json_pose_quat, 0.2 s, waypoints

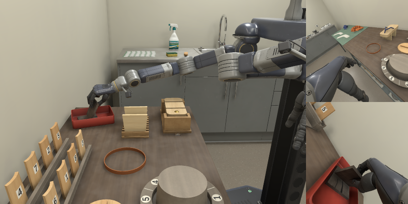R 825 -343 70, 48 -26 -84, 88 16 45, 5, tips 15 36 124, 23 56 125, 6 56 126, -10 42 56, -22 42 51. L 404 435 250, 22 -14 -97, -57 -82 -1, 96, tips 15 12 123, 21 -106 124, 4 -106 125, -13 -107 122, -28 -104 102. Base. Camera 866 823 525, -27 -89 -36, -96 29 0
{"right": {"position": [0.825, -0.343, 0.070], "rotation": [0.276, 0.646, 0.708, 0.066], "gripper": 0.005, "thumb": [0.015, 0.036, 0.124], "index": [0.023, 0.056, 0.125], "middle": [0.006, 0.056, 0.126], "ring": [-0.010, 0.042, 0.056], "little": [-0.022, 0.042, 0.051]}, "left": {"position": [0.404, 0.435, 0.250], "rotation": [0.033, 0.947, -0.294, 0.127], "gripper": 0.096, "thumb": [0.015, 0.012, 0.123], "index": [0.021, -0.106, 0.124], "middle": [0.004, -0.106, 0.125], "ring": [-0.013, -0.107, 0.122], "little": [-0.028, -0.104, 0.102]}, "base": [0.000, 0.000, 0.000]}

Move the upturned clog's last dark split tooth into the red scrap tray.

{"right": {"position": [0.820, -0.344, 0.064], "rotation": [0.276, 0.647, 0.708, 0.067], "gripper": 0.000, "thumb": [0.016, 0.046, 0.121], "index": [0.022, 0.050, 0.123], "middle": [0.006, 0.049, 0.122]}}
